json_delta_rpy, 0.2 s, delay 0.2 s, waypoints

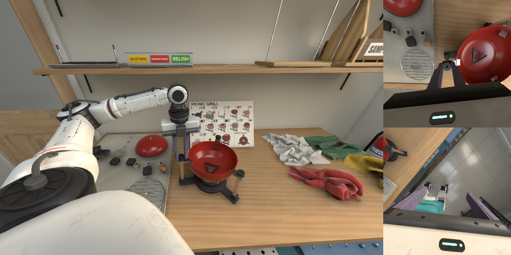R 336 -161 1258, 0 0 -100, 0 -100 0, 128. L 352 402 1020, 0 0 -100, 89 -45 0, 26. Base. Head 50 30. Camera 128 69 1383, 56 66 -50, 77 -64 0

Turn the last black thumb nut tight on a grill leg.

{"right": {"position": {"x": -0.8, "y": -0.2, "z": 0.1}}, "left": {"position": {"x": -0.4, "y": -0.4, "z": 0.4}, "rotation": {"roll": 0.0, "pitch": 0.0, "yaw": -25.5}, "grip": 0.14}, "base": {"forward": 0.7, "left": -0.1, "turn_left": 0.0}}
